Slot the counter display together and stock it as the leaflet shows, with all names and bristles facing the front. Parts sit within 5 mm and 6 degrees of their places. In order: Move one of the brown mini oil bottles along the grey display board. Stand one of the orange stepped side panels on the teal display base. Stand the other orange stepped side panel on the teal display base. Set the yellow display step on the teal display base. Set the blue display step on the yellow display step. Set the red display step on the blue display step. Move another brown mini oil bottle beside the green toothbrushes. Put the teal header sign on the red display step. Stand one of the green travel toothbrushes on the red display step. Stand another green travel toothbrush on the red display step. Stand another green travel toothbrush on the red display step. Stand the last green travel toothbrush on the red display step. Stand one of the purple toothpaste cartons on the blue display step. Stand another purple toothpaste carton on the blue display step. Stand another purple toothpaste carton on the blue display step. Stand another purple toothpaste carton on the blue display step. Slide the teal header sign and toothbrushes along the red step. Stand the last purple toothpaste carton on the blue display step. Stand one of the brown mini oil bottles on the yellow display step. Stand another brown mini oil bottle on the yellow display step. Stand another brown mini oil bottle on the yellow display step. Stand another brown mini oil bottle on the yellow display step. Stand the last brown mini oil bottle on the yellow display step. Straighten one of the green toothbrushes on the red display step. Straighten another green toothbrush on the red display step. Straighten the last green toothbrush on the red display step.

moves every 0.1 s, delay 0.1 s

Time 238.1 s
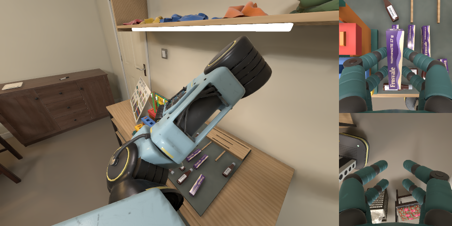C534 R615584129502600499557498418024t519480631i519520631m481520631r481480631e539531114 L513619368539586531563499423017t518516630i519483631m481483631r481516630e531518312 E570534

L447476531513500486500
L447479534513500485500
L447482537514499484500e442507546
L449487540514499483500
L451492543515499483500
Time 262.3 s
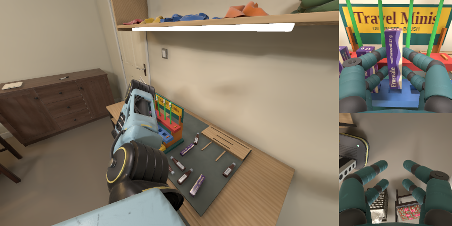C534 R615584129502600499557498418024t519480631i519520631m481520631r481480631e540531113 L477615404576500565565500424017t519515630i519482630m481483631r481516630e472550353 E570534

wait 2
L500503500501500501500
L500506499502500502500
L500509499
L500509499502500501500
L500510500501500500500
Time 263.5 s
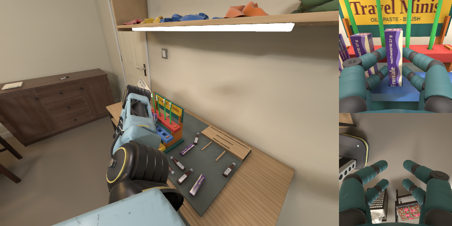C534 R615584129502600499557498418024t519480631i519520631m481520631r481480631e540531113 L477622404576499565565503424017t519515630i519482630m481483631r481516630e468555352 E570534

L500501499
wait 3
Lt500483493i501528487m501527486r501475488
Lt500494498i500510497m500510497r500491497
Lt500501500i500499500m500499500r500501500
Lt500503500i500497500m500497500r500503500
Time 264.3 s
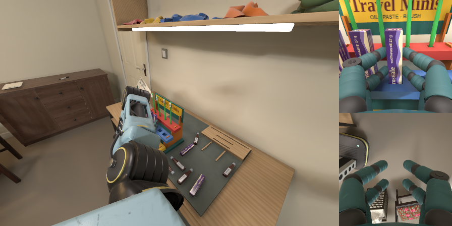C534 R615584129502600499557498418024t519480631i519520631m481520631r481480631e540531113 L477623404576500565565503424018t519516630i519481631m481482631r481517630e468556352 E570534

Lt500503500i500497500m500497500r500503500
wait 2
Lt500501500i500501500
L497500498t500501500m500499500
L489500491t500501500
L480500482499500501500t500502501i500499500r500501501
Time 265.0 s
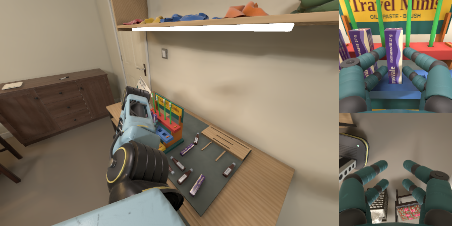C534 R615584129502600499557498418024t519480631i519520631m481520631r481480631e540531113 L476623403576500565565503424025t519520630i519479631m481479631r481520630e468556352 E570534

L478500476496500505500i500499500r500502501
L482501474492500509500t500502501m500499500
L490501474488500513500
L497501475485500516500t500501500r500501500
L504500474484500517500
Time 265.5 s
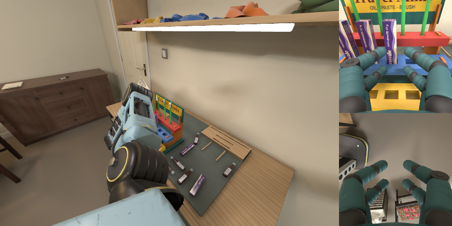C534 R615584129502600499557498418024t519480631i519520631m481520631r481480631e540531113 L469624392574519564565503424028t519522631i519478631m481478631r481522631e473551353 E570534

L510499472484500517500
L517497470484500517500
L524495469484500517500
L532494469484500517500
L541493470484500517500
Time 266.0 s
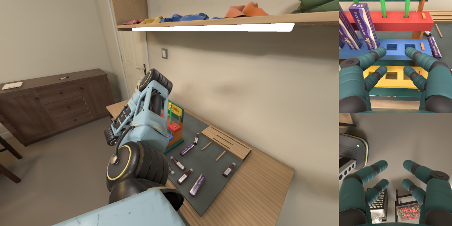C534 R615584129502600499557498418024t519480631i519520631m481520631r481480631e540531113 L475624381565548558566502425028t519522631i519478631m481477631r481522631e487542352 E570534

L549493471484500518500
L555493474483501518500
L561495478483501517500e573463437
L564497482483500517500e566468426
L564500489484500517500e555476425
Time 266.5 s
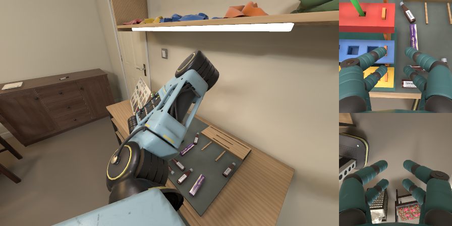C534 R615584129502600499557498418024t519480631i519520631m481520631r481480631e539531113 L497622370549576543565501424028t519522631i519478631m481477631r481522631e518526335 E570534

L561504495484500518500
L556510504484500518500
L550518512484500517500
L540527519485499517500
L529535524485499517500
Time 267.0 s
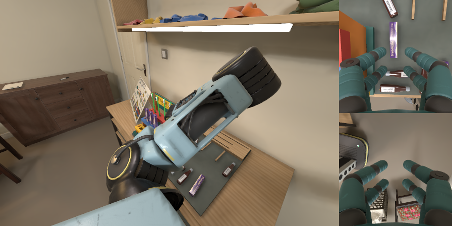C534 R615584129502600499557498418024t519480631i519520631m481520631r481480631e539531114 L522627369526594522565500424028t519522631i519478631m481477631r481522631e535522310 E570534

L517540524486499516500
L508542521486499514500
L503535514489499512500
L501526508492499509500
L500514503
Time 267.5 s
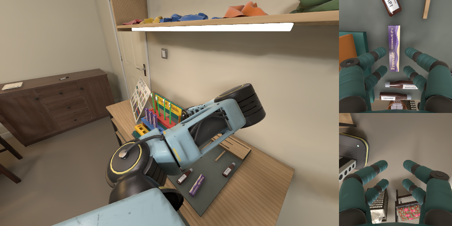C534 R615584129502600499557498418024t519480631i519520631m481520631r481480631e539531113 L528643377503600502566500425028t519522631i519478631m481477631r481522631e542541316 E570534

L500506500498500502500
hold
L499500500
hold
L499501501t500503500i500497500m500498500r500503500
L498509501501499499500
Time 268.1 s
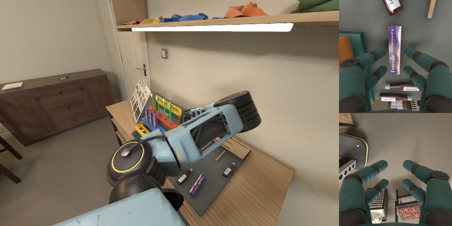C534 R615584129502600499557498418024t519480631i519520631m481520631r481480631e539531113 L529646377499600500566500425029t519522631i519478631m481477631r481522631e543546317 E570534

L498517501m500498500e497507508
L498520501e497509508
L499520501
L499517501
L499515500
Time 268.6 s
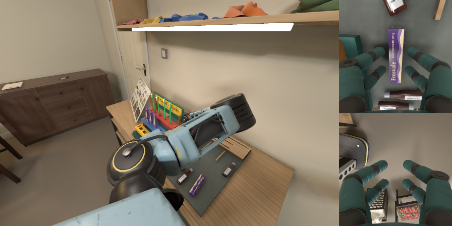C534 R615584129502600499557498418024t519480631i519520631m481520631r481480631e539531113 L528653378500600500566500425034t519525631i519475631m481475631r481525631e542549319 E570534

L499509500
hold
hold
hold
Lt500494500i500506500m500506500r500494500
L499500500t500490500i500510500
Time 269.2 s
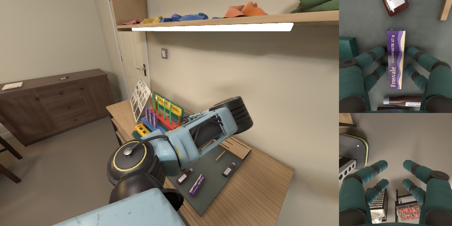C534 R615584129502600499557498418024t519480631i519520631m481520631r481480631e539531113 L528656378500600500566500425034t519525631i519475631m481475631r481525631e542552320 E570534

Lt500495500i500505500
Lt500495500i500505500m500506500r500494500
Lt500498499i500502499m500502499r500498499
Lt500488496i500516494m500516494r500484494
Lt500480491i500529486m500529486r500472486
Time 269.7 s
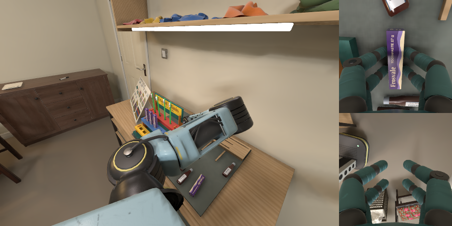C534 R615584129502600499557498418024t519480631i519520631m481520631r481480631e539531113 L528656378500600500566500425021t519518631i519481631m481481631r481519631e542552320 E570534

Lt500476488i500535480m500534480r500466481
L499498500t500478489m500533481r500468482
L499489500i500534481m500532482r500469483
L499479499501500499500
L496467497504500495500
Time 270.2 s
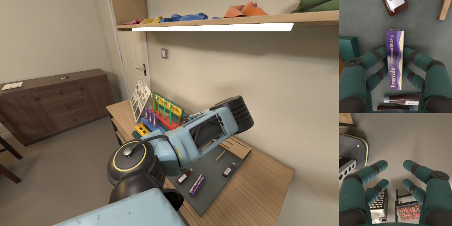C534 R615584129502600499557498418024t519480631i519520631m481520631r481480631e539531113 L528654377500600501566500425017t519516630i519483631m481483631r481516630e542551320 E570534

L492459493508500491500
L488450487512500487500e489442485
L483445482514500485500
L477445481514500483500
L472450484514500483500
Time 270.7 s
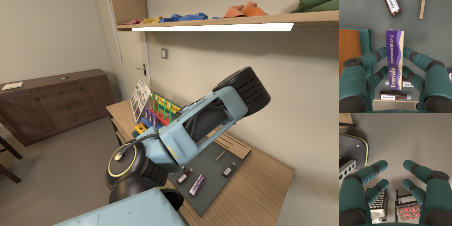C534 R615584129502600499557498418024t519480631i519520631m481520631r481480631e539531114 L524632373520596518566500425017t519516630i519483631m481483631r481516630e537526313 E570534

L466458490515500483500
L461465498515500483500
L457474506515501483500
L455481512515501482500
L454488518516500482500
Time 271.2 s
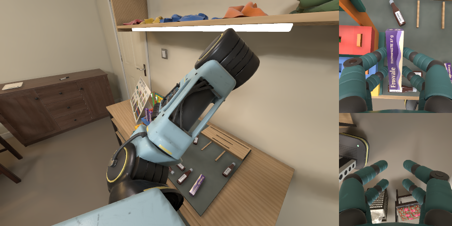C534 R615584129502600499557498418024t519480631i519520631m481520631r481480631e539531114 L510617372541584536566500425017t519516630i519483631m481483631r481516630e527515316 E570534

L455492522516500482500
L457496526516500483500
L461499526516500483500
L466501526516500483500
L471502525516500482500
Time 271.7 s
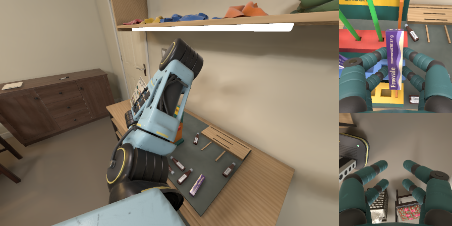C534 R615584129502600499557498418024t519480631i519520631m481520631r481480631e539531113 L493614382561560552565499424017t519516630i519483631m481483631r481516630e507520337 E570534

L477503522516499482500
L482503520516499482500
L488502517516499483500
L491502514516500483500
L494503510516500483500
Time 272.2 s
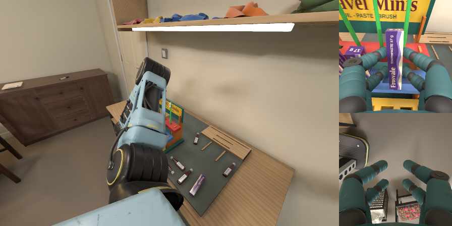C534 R615584129502600499557498418024t519480631i519520631m481520631r481480631e540531113 L486614392573525563565499424017t519516630i519483631m481483631r481516630e483535350 E570534

L495504508515499484500
L495504505512499487500
L496503502509500490500
L497502500505500494500
hold
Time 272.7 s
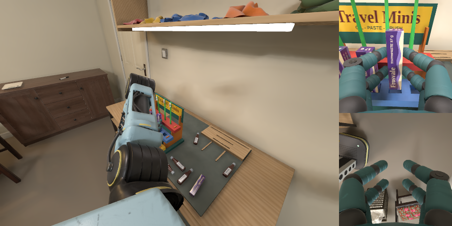C534 R615584129502600499557498418024t519480631i519520631m481520631r481480631e540531113 L484615395576501565565500424017t519516630i519483631m481483631r481516630e473544352 E570534

hold
hold
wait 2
L500503500501500501500
L501506501502500502500
L501508500
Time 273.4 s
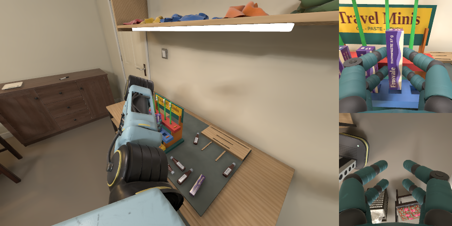C534 R615584129502600499557498418024t519480631i519520631m481520631r481480631e540531113 L484616395576499566566500424017t519516630i519483631m481483631r481516630e472546352 E570534

L500508500
L500509499
L500510499
L500511500
L499512500
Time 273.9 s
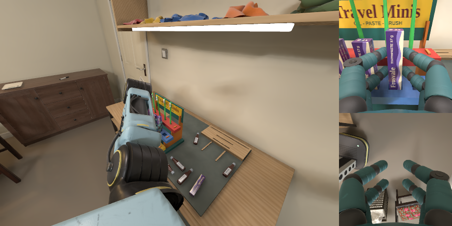C534 R615584129502600499557498418024t519480631i519520631m481520631r481480631e540531113 L485620395576499565565502424017t519516630i519483631m481483631r481516630e470550352 E570534

hold
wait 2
Lt500480491i500534480m500533481
hold
Lt500484493i500527486m500526487r500476488
Lt500494498i500510497m500509497r500491497
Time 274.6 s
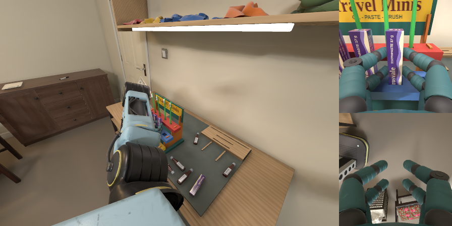C534 R615584129502600499557498418024t519480631i519520631m481520631r481480631e540531113 L484622395576499566566502424018t519516630i519482631m481483631r481517630e469551352 E570534

Lt500501500i500499500m500499500r500501500
Lt500503500i500497500m500497500r500503500
Lt500503500i500497500m500497500r500503500
hold
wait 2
L498500498
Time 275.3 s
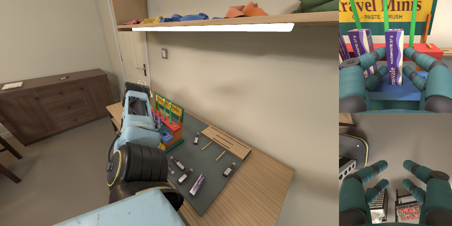C534 R615584129502600499557498418024t519480631i519520631m481520631r481480631e540531113 L484622395576500566566502424025t519520630i519479631m481479631r481520631e469551352 E570534

L491500492
L483500485t500501500m500499500
L479500482t500502500r500501500
L480500483i500499500m500499500r500502500
L487500488m500499500
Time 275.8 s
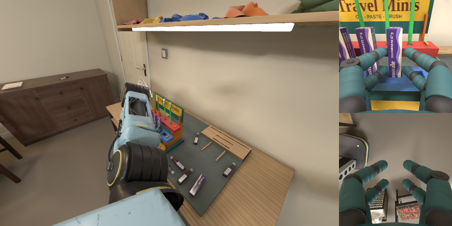C534 R615584129502600499557498418024t519480631i519520631m481520631r481480631e540531113 L480622391575500566566502425026t519521630i519479631m481479631r481521631e468552352 E570534

L493500494
hold
hold
hold
L497499501500499501500t500501501
L485498505501496506500
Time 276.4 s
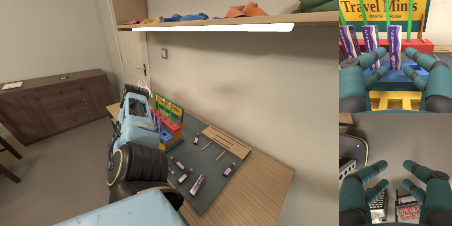C534 R615584129502600499557498418024t519480631i519520631m481520631r481480631e540531113 L477623388576500566566502424028t519522630i519478631m481478631r481522631e467554352 E570534

L462493513504489515500
L433482522508481526500
L408463530513474536500e520489503
L394435534520470545500e529489504
L396403535527469551500e536491504
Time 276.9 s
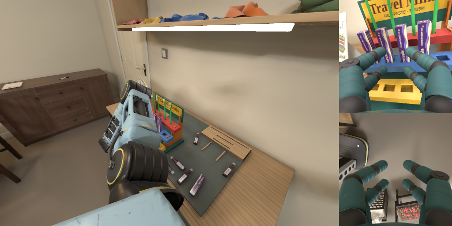C534 R615584129502600499557498418024t519480631i519520631m481520631r481480631e540531113 L457618396561512579574526438029t519523631i519478631m481478631r481522631e470550352 E570534

L414374532535472553500e539494503
L443356526539477552500e540499502
L476354519540484547500e540505501
L504369512537491540500e537509500
L519397505531496530500e528513500
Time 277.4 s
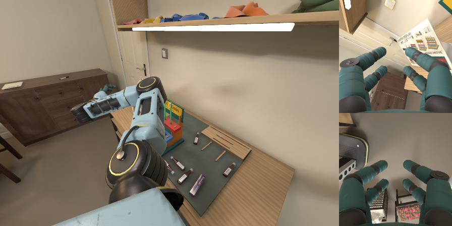C534 R615584129502600499557498418024t519480631i519520631m481520631r481480631e540531113 L423567410521499598542590492029t519523631i519478631m481478631r481522631e485549353 E570534

L520432501522499519500
L512465500513500510500
hold
hold
hold
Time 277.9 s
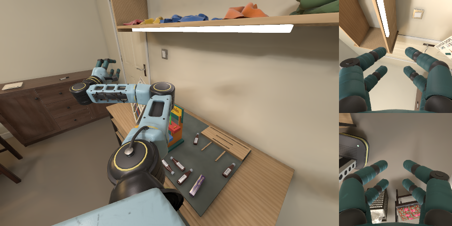C534 R615585129502600499557498418024t519480631i519520631m481520631r481480631e540531113 L429539411522477595514597521029t519523631i519478631m481478631r481522631e493553353 E570534

hold
hold
hold
L499500498
hold
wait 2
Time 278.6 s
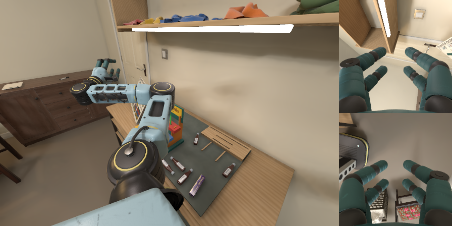C534 R615584129502600499557498418024t519480631i519520631m481520631r481480631e540532113 L429539411522476594514597522029t519523631i519478631m481478631r481522631e493553353 E570534

hold
L500498500
L503496500501500502500
L507493501501501505500e502507500
L511489502501501509500e504511500
L517486504501502512500e505515500
L523483506502503515500e506517500
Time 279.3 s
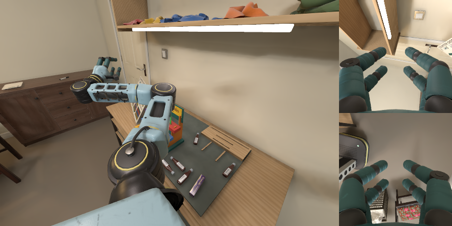C534 R615584129502600499557498418024t519480631i519520631m481520631r481480631e540531113 L432536411524476594509597522029t519523631i519478631m481478631r481522631e494554353 E570534

L530482508502505519500e505520499
L537482509502506522500e504524499
L544485510502507524500e503529498
L552489511501509526500e503536496
L558497512500511528500e499537495
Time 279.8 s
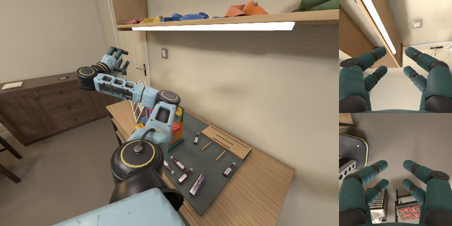C534 R615583129502600499557498418024t519480631i519520631m481520631r481480631e540531113 L446528414536482592483595525029t519523631i519478631m481478631r481522631e497563353 E570534

L564506512500513530500e495541493
L567517511499515531500e491543491
L569528509497516532500e485546488
L568541507495517532500e479545486
L564554504492518532500e473543484
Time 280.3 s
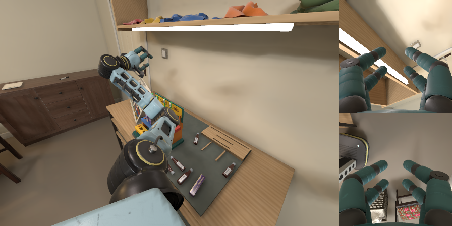C534 R615584129502600499557498418024t519480631i519520631m481520631r481480631e540531113 L474533419556504583448580531029t519523631i519478631m481478631r481522631e494581349 E570534

L558566500490519531500e467541481
L549576495488519530500e461537479
L538583489486519529500e456532477
L527588482484518527500e453527475
L519588474481517523500e450521474
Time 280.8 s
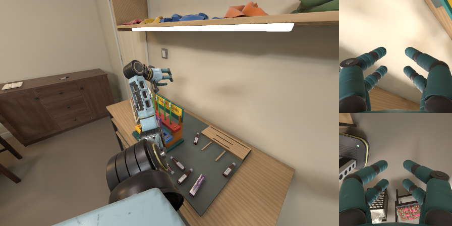C534 R615584129502600499557498418024t519480631i519520631m481520631r481480631e539531113 L501566417564548560424552539029t519523631i519478631m481478631r481522631e476601339 E570534

L514583465479514516500e449517471
L512574453476511509500e449513468
L512563441472507501500e449509464
L514557429466503495500r500506503e450506460
L514553420461499492500t501497499r500509504e453505456
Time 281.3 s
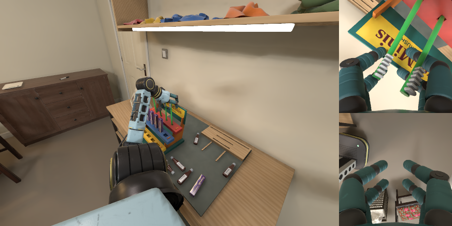C534 R615584129502600499557498418024t519480631i519520631m481520631r481480631e540531113 L507594403561572534422548539033t517525632i519476631m481476631r481514628e459606329 E570534

L500500499500499498500t503496498i500503500m500504500r500505501
Lt503494498i500504500m500505500
Lm500506500r500502500
Lt503492499i500504500
Li500504500m500505499
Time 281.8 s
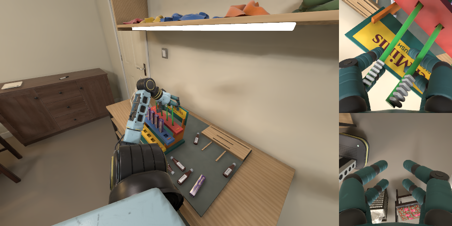C534 R615583129502600499557498418024t519480631i519520631m481520631r481480631e540531112 L507594401562572531423549541037t517528631i519475631m481474632r481524631e458605329 E570534

Lt503492498m500505499
Lt503492498i500505500
Lt502492498
L497500496499498500500t502492498i500505500
Lt502491498m500502499
